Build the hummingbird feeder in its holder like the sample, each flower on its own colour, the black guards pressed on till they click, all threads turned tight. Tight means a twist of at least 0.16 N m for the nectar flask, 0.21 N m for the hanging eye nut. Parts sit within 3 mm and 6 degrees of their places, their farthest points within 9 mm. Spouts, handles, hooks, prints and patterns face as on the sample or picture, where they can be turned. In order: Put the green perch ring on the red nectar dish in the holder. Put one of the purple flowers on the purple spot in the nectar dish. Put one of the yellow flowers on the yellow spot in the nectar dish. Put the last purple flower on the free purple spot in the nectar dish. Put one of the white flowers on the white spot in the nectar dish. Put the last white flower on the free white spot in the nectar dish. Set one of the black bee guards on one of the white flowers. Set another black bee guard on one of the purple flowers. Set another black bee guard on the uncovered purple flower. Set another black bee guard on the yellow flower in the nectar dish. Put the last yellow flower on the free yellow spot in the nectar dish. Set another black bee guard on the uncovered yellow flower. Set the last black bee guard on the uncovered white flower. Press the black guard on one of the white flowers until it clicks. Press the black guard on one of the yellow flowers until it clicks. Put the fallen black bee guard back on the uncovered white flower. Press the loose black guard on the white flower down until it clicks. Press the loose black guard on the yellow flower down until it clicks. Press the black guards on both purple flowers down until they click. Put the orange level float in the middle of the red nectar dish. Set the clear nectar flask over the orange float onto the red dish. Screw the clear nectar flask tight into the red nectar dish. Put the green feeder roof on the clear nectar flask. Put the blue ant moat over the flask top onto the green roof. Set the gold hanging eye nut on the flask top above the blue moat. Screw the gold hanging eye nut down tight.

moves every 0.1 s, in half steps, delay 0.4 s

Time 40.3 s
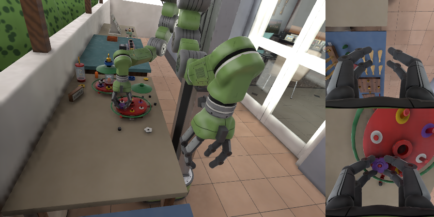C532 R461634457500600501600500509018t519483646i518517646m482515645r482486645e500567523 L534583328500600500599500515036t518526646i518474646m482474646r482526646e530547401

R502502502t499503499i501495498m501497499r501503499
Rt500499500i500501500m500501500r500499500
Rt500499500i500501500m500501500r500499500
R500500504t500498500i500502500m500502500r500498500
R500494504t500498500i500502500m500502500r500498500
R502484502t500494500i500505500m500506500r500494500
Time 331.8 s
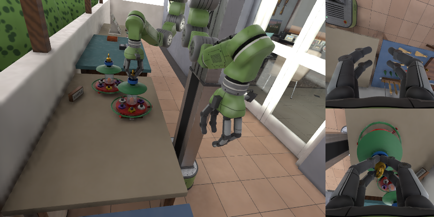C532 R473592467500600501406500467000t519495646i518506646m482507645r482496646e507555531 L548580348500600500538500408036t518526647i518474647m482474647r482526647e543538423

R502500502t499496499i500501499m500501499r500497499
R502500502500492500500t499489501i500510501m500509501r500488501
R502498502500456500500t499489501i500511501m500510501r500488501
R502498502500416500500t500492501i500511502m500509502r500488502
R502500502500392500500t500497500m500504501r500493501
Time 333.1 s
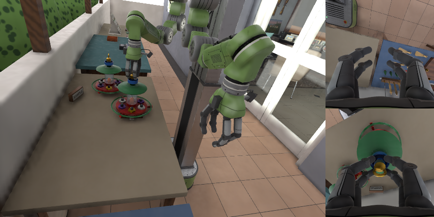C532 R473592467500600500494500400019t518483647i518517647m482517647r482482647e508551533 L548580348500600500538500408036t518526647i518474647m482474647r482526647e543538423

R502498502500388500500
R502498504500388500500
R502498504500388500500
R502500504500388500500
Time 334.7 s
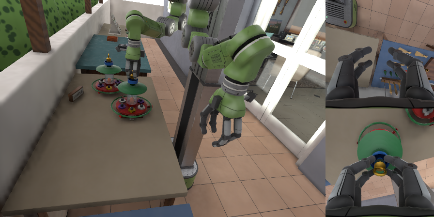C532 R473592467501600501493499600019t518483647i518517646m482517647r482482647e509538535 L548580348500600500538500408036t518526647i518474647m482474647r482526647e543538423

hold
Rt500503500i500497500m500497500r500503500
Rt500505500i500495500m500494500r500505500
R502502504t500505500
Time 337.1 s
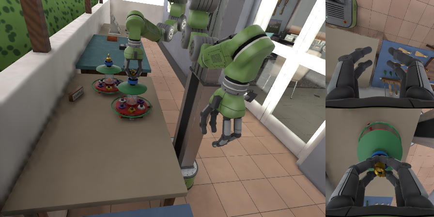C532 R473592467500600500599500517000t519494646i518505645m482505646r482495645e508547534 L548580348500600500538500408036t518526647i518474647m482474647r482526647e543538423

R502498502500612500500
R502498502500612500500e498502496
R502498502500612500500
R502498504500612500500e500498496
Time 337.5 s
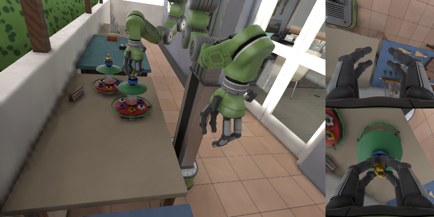C532 R473592467500600500581500441000t519494646i518505645m482505646r482494645e508551533 L548580348500600500538500408036t518526647i518474647m482474647r482526647e543538423

R502498502500612500500e500496500 Le500510496
R502498502500612500500e500494500
R502498502500612500500e500498500
R502498504500612500500
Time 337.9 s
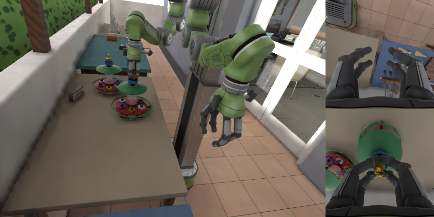C532 R473593467500600500515500401000t519494646i518505645m482505646r482495645e507553532 L548580348500600500538500408036t518526647i518474647m482474647r482526647e543537423

R502498502500612502500e498508496
R502498502500604502500
R504498502500568500500
R502498502498528500500
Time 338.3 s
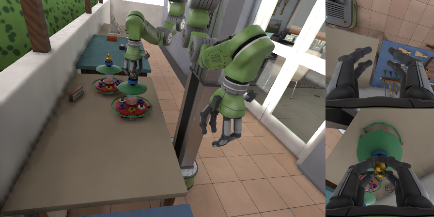C532 R473593467500600501440501420000t519494646i518505645m482505646r482495645e507552532 L548580348500600500538500408036t518526647i518474647m482474647r482526647e543538423

R502498502
hold
Rt500509496i500488494m500486493r500512494
Rt500502499i500497499m500497498r500503499
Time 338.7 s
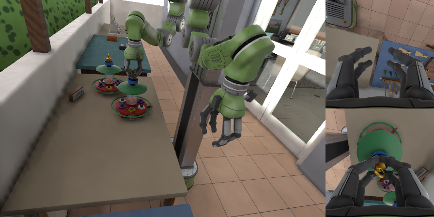C532 R473593467500600501406500467000t519494646i518505645m482505646r482495645e507554531 L548580348500600500538500408036t518526647i518474647m482474647r482526647e543538423

R502500502t500496500i500505501m500505500r500495501
Rt500490500i500511501m500510500r500490501
R502500502500494500500t500490500i500511501m500510500r500489501
R502498502500458500500i500510501m500509501r500489501
R502498502500416500500i500504500m500504500r500495500
R502500504500394500500i500501500r500499500
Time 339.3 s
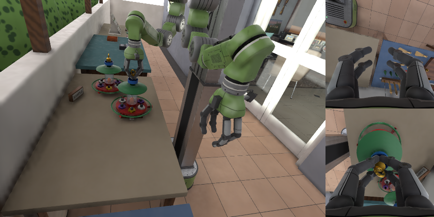C532 R473593467500600500405500467000t519492646i518507646m482508646r482493646e507555532 L548580348500600500538500408036t518526647i518474647m482474647r482526647e543538423

R502500504500392500500
R502498504500392500500
R502498502500392500500
R502498502500390500500
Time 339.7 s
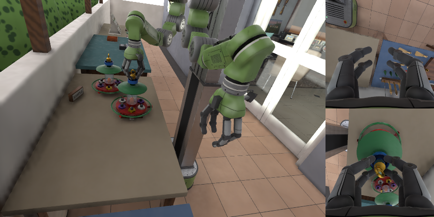C532 R473593467500600500419500442019t519483646i518518647m482517647r482482647e507554532 L548580348500600500538500408036t518526647i518474647m482474647r482526647e543538423

R502498502500390500500
R502498502500390500500
R502498502500390500500
R502500504500392500500
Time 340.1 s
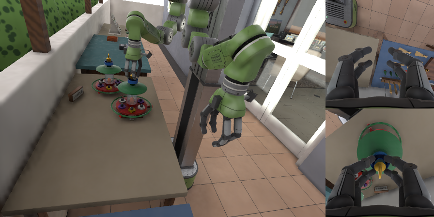C532 R473593467500600500482500402019t519483646i518517646m482517646r482483647e508550533 L548580348500600500538500408036t518526647i518474647m482474647r482526647e543538423

R502500504500390500500
R500498502498390500500
R502498502498392500500
R502498502500392500500
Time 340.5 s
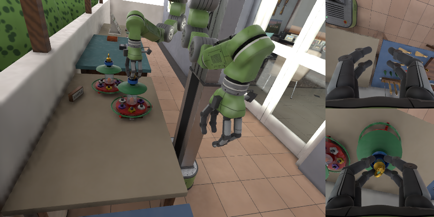C532 R473592467500600500556500417019t519483646i518517646m482517646r482483647e508547534 L548580348500600500538500408036t518526647i518474647m482474647r482526647e543538423

R502498502500392502500
R502498502500390502500e500492500
R502498502500390500500
R502498502500390500500e498502496 Le500498498
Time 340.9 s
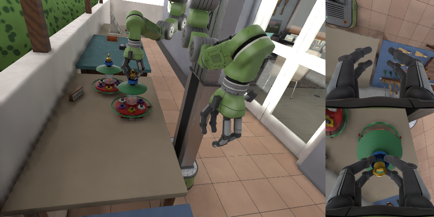C532 R473592467501600500599499490019t519483646i518517646m482517646r482483647e508543535 L548580348500600500538500408036t518526647i518474647m482474647r482526647e543538423

R500498502500390500500
R502500504500390500500
R502498504500392500500
R502500504500392500500
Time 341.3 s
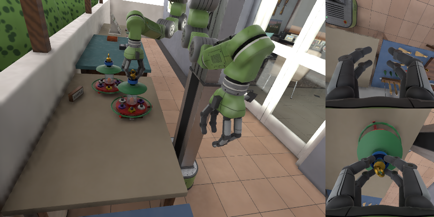C532 R473592467500600500584500555019t519483646i518517646m482517646r482483647e509541535 L548580348500600500538500408036t518526647i518474647m482474647r482526647e543539423

R502498502498390500500
R502498502498390500500
R502498502500390500500
R500498502500390500500
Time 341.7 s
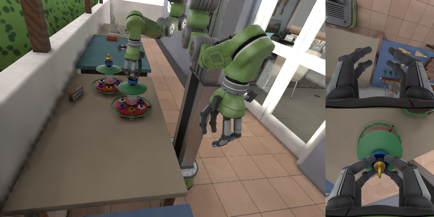C532 R473592467500600501512499599019t519483646i518517646m482517646r482483647e509539535 L548580348500600500538500408036t518526647i518474647m482474647r482526647e543538423

R502498502500398500500
R502498502500434500500
Re498550496
Re498548496
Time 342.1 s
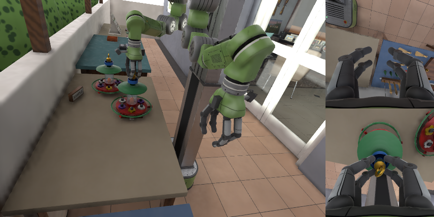C532 R473592467500600500447500585019t519483646i518517646m482517646r482483647e509536535 L548580348500600500538500408036t518526647i518474647m482474647r482526647e543538423

hold
Rt500502500i500498500m500498500r500503500
Rt500504500i500495500m500496500r500505500e500512498 Le500498498
R502500502m500496500
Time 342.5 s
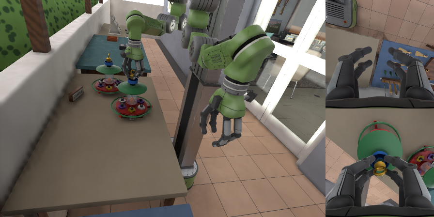C532 R473592467500600501413500550019t519483646i518517646m482517646r482483647e509535535 L548580348500600500538500408036t518526647i518474647m482474647r482526647e543538423

Rt500504500i500495500m500496500r500505500
R500500502t500504500i500495500m500496500r500505500
Rt500504500i500495500m500496500r500505500
Rt500504500i500495500m500496500r500505500
Rt500504500i500495500m500495500r500506500
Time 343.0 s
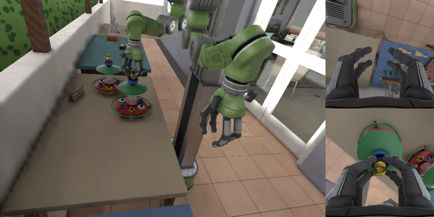C532 R473592467500600501413500550012t519486646i518514647m482514646r482486647e509537535 L548580348500600500538500408036t518526647i518474647m482474647r482526647e543538423

R502498502498506500500t500504500i500495499m500495500
R502498502498542500500t500504500i500496499m500499500
R502500504500582500500t500504498i500492496m500493497r500508496
R502500502500604500500t499508495i500485492m500485492r500515492
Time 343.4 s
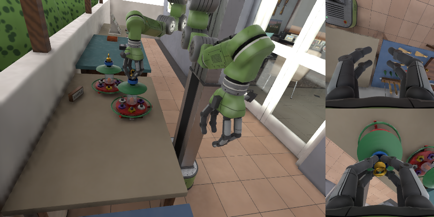C532 R473592467500600501413500550003t519491646i518509647m482510646r482491647e509537535 L548580348500600500538500408036t518526647i518474647m482474647r482526647e543538423

R502500502500610500500t499512493i500479489m500480489r500520489
R502498502500610500500i500481490
R502498502500610500500i500481490
R502498502500608500500r500518490
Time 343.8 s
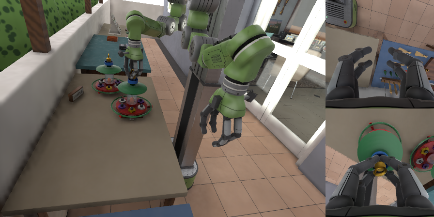C532 R473592467500600500431500572000t519493647i518507647m482509647r482494647e509538535 L548580348500600500538500408036t518526647i518474647m482474647r482526647e543538423

R502498502500608500500
R502498502500610500500
R502498502500610500500
R502498502500610500500
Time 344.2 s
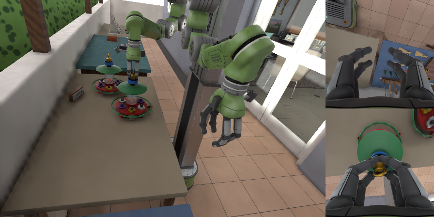C532 R473593467501600500501500600000t519494646i518505646m482507646r482496646e508543534 L548580348500600500538500408036t518526647i518474647m482474647r482526647e543538423

R502498502500608500500
R502498502500608500500
R502498502500610500500
R502498502500610500500
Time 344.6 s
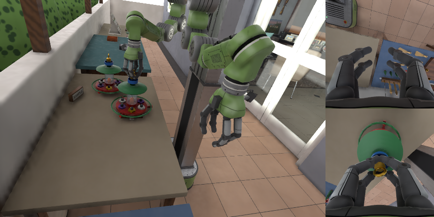C532 R473593467500600500571500570000t519494646i518505646m482507646r482496646e508547534 L548580348500600500538500408036t518526647i518474647m482474647r482526647e543538423

R502498502500610500500e498506496
R502498502500610500500
R502498502500608500500e500500496
R502498502500608500500e500500496
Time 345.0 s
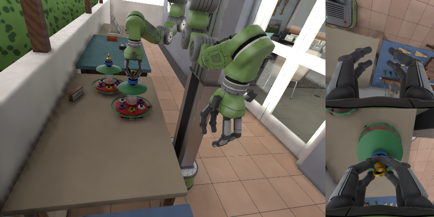C532 R473593467500600499600500501000t519494646i518505646m482507646r482496646e508551533 L548580348500600500538500408036t518526647i518474647m482474647r482526647e543538423

R502498502500610500500e500498496
R502498502500610500500e500500496
R502498502500610500500e500498498
R502498502498610500500e500498498
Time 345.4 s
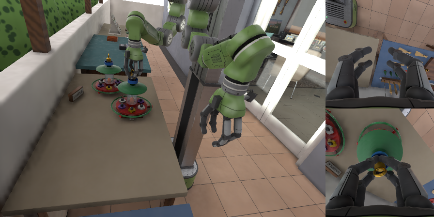C532 R473593467500600500572500431000t519494646i518505646m482507646r482496646e508553532 L548580348500600500538500408036t518526647i518474647m482474647r482526647e543538423

R502498502498610500500e500498498
R502498502500610500500e500498498
R502498502500610500500
R502498502500610500500
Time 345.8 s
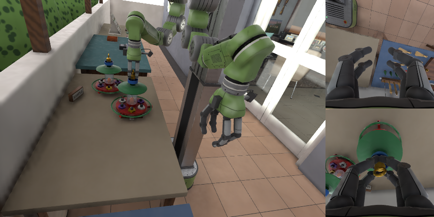C532 R473593467500600501503501400000t519494646i518505646m482507646r482496646e507553532 L548580348500600500538500408036t518526647i518474647m482474647r482526647e543538423

R502496502500602500500
R502498502500566500500e500506496
R502498502500526502500
hold
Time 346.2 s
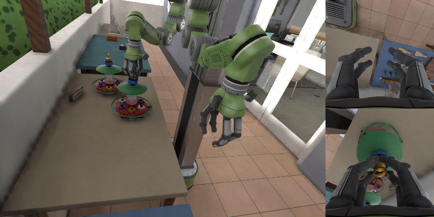C532 R473593467500600500432500427000t519494646i518505646m482507646r482496646e507553532 L548580348500600500538500408036t518526647i518474647m482474647r482526647e543538423

hold
Rt500508496i500488494m500486494r500511494
R502500502t500502500i500497499m500496499r500502499
Rt500495501i500505501m500504501r500494501
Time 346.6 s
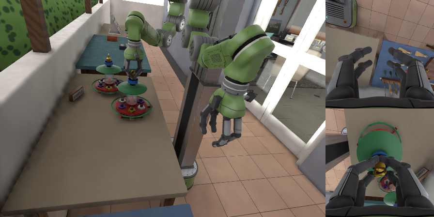C532 R473593467500600501406500467000t519494646i518505646m482507646r482496646e507555531 L548580348500600500538500408036t518526647i518474647m482474647r482526647e543537423

R502500502500494500500t500490501i500511501m500510501r500489501
R502500502500458500500i500512500m500509500r500487500
R502498502500416500500i500512500m500507500r500488500
R502498504500394500500i500506500m500503500r500494500
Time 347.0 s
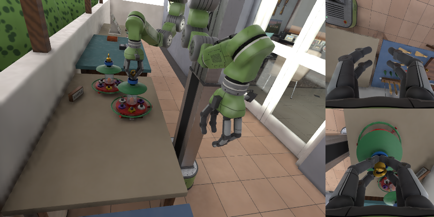C532 R473593467500600501406500467000t519493646i518505646m482507646r482495646e507555531 L548580348500600500538500408036t518526647i518474647m482474647r482526647e543538423

R502498504500390500500i500501500r500499500
R502498502500390500500
R502498502500390500500
R502498502500390500500r500501500
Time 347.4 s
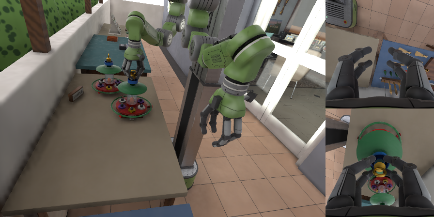C532 R473593467499600500425500434018t519484647i518518646m482516647r482482646e507554532 L548580348500600500538500408036t518526647i518474647m482474647r482526647e543538423

R502498502500390500500
R502500502500388500500
R502498502500388500500
R502498504500390500500
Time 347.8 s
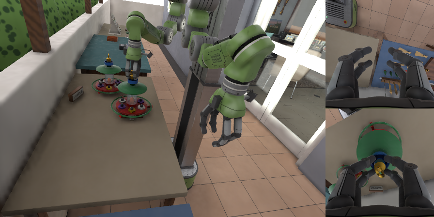C532 R473593467499600500494500400018t519483647i518517646m482517647r482482646e508551533 L548580348500600500538500408036t518526647i518474647m482474647r482526647e543538423

R502498502500390500500
R500498502500390500500
R500498502500390500500
R502498502500390500500
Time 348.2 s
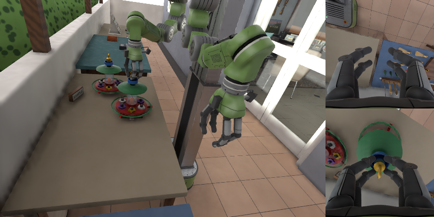C532 R473593467500600500566500425018t519483647i518517646m482517647r482483646e508548534 L548580348500600500538500408036t518526647i518474647m482474647r482526647e543538423

R502498502500390500500
R502498502500390500500e500496500
R502498504500388500500
R502498504500388500500e500502500
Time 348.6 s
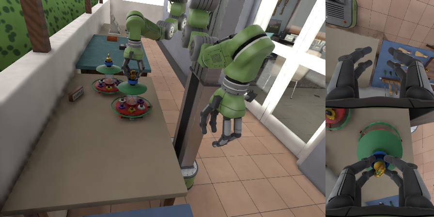C532 R473593467500600500600500494018t519483647i518517646m482517647r482483646e508544534 L548580348500600500538500408036t518526647i518474647m482474647r482526647e543538423

R502498502498388500500
R502500502498390500500
R502498502500390500500
R502498502500390500500
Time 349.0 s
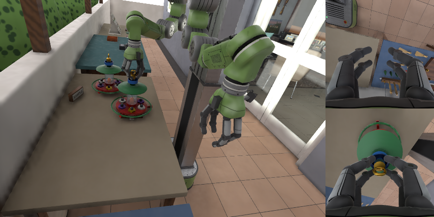C532 R473592467500600500575500566018t519483647i518517646m482517647r482483646e508542534 L548580348500600500538500408036t518526647i518474647m482474647r482526647e543538423

R502498502500396500500
R500498502500434500500
R500498502498472500500
hold
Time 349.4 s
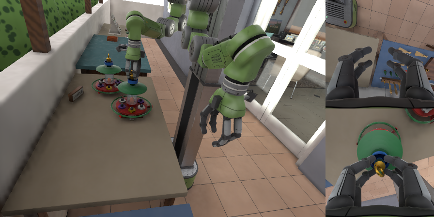C532 R473593467501600500506500600018t519483647i518517646m482517647r482483646e509540535 L548580348500600500538500408036t518526647i518474647m482474647r482526647e543538423

hold
R502500504500502502500t500504500i500498501m500497500r500502500
Rt500506500i500496501m500495500r500504500
R502502502i500496500m500495500r500504500
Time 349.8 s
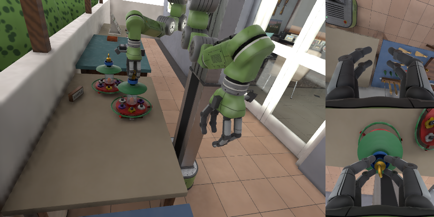C532 R473592467501600500466500594018t519483647i518517646m482517647r482483646e509538535 L548580348500600500538500408036t518526647i518474647m482474647r482526647e543538423

R502500502t500506500i500494500m500495500r500505500
Rt500506500i500494500m500495500r500505500
Rt500506500i500495500m500495500r500505500
Ri500494500m500495500r500505500
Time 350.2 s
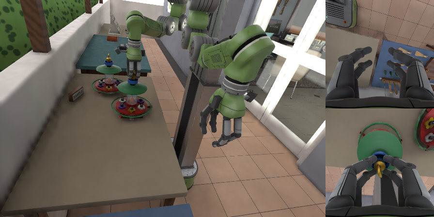C532 R473592467500600500467500594012t519488647i518515647m482514647r482485646e509538535 L548580348500600500538500408036t518526647i518474647m482474647r482526647e543538423

R502500502500508500500t500500499i500494499m500497500r500505500e498510496 Le500498498
R502500502500544500500m500500499r500505500
R502500502500586500500t499507497i500493496m500492496r500506497
R502498502500610500500t499514494i500488493m500484492r500511493
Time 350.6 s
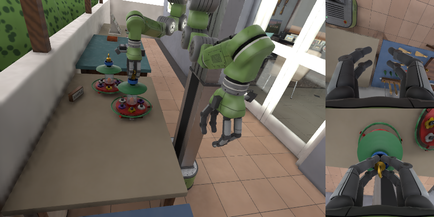C532 R473593467500600500467500594000t519493647i518510647m482509647r482490647e509538535 L548580348500600500538500408036t518526647i518474647m482474647r482526647e543538423

R502498502500616500500t500517492i500482490m500478489r500517490
R502498502500614500500i500481490m500480490r500517491
R502498502500614500500
R502498502500616500500t499514493
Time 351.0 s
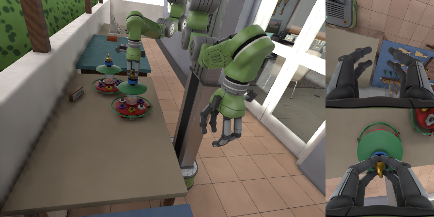C532 R473593467500600500506500600000t519493647i518507647m482508646r482493646e509541535 L548580348500600500538500408036t518526647i518474647m482474647r482526647e543538423

R502498502500616500500
R502498502500614500500e498512496
R502498502500614500500
R502498502500616500500
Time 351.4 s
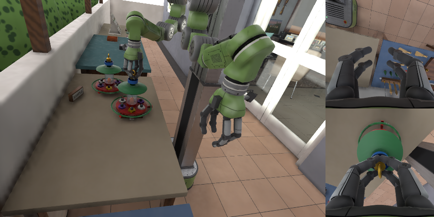C532 R473593467500600500577500564000t519495646i518506646m482506646r482495645e508545534 L548580348500600500538500408036t518526647i518474647m482474647r482526647e543538423

R502498502500616500500
R502498502500614500500
R502498502500614500500
R502496502500614500500e500506496
